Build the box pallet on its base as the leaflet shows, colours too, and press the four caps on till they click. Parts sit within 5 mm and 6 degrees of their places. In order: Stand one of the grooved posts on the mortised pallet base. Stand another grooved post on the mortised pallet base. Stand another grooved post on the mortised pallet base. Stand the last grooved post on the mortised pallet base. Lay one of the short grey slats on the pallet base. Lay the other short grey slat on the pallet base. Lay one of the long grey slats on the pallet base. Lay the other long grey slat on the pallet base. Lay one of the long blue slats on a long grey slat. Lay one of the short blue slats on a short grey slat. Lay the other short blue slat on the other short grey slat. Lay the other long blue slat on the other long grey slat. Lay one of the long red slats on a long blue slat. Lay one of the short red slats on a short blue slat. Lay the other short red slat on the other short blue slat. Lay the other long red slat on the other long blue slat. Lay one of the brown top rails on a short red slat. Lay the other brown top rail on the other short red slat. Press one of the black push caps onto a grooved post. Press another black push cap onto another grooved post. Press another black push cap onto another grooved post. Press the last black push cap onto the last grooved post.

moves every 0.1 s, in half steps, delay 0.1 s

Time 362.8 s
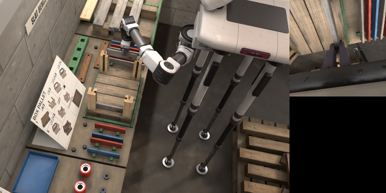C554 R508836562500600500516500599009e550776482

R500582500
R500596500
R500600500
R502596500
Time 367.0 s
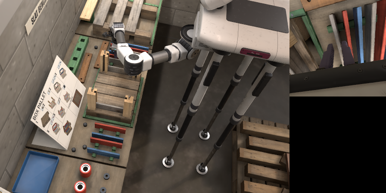C554 R497875594500600500516500599020e516796508

R577514489
R555530493
R527544494
R508550497
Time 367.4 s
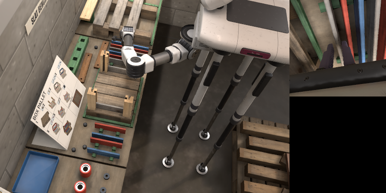C554 R510880591500600500516500599020e519796504

R502542500
R500524500
hold
hold
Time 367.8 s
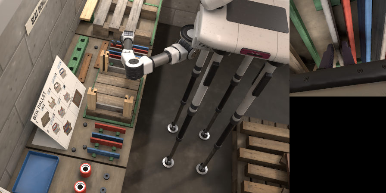C554 R510887591500600500516500599020e518801505

hold
R500500500500500500480
hold
hold
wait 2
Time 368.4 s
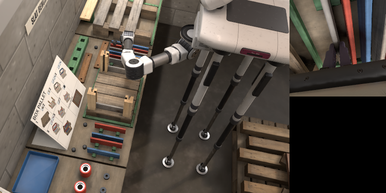C554 R510887591500600500516500599009e518801505

hold
R500488500
R500464500
R500432500
R500404500e515452487
